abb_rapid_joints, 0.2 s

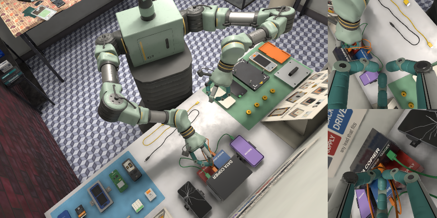R joints 101 9 -126 98 40 -61 -59, 652 44 902, 80 29 -53, -45 -29 -84, 3, tips 0 -11 143, 7 4 142, -8 4 142. L joints 104 56 -86 132 117 -82 114, 431 147 1024, 31 -40 -86, -94 -25 -22, 16, tips 0 16 133, 14 -8 132, -14 -8 132. Torso joints 309. Base. Camera 871 -105 1873, -49 4 -87, 30 95 -12
T_ROB_R: MoveAbsJ [100.9,9.0,-125.8,97.9,39.8,-60.9,-58.9], vmax, fine, tool0;
T_ROB_R: g_MoveTo 3.2;
T_ROB_R: Set_thumb [0.0,-11.5,143.4];
T_ROB_R: Set_index [7.5,4.3,142.3];
T_ROB_R: Set_middle [-7.6,4.2,141.9];
T_ROB_L: MoveAbsJ [104.2,55.7,-86.0,131.6,116.5,-81.6,113.9], vmax, fine, tool0;
T_ROB_L: g_MoveTo 16.0;
T_ROB_L: Set_thumb [0.0,16.2,132.8];
T_ROB_L: Set_index [13.7,-8.0,132.2];
T_ROB_L: Set_middle [-13.8,-7.8,132.1];
Set_torso [308.8];
Set_base [0.0,0.0,0.0];

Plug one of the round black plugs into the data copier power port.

T_ROB_R: MoveAbsJ [105.2,9.7,-125.0,100.4,49.5,-59.1,-64.5], vmax, fine, tool0;
T_ROB_R: g_MoveTo 30.5;
T_ROB_R: Set_thumb [0.0,-24.2,146.3];
T_ROB_R: Set_index [20.9,12.0,146.4];
T_ROB_R: Set_middle [-20.5,12.0,146.1];
T_ROB_L: MoveAbsJ [104.0,55.7,-86.0,131.6,116.4,-81.6,113.9], vmax, fine, tool0;
T_ROB_L: Set_thumb [0.0,16.1,132.3];
T_ROB_L: Set_index [13.6,-7.8,131.8];
T_ROB_L: Set_middle [-14.0,-8.0,132.3];
Set_torso [309.6];
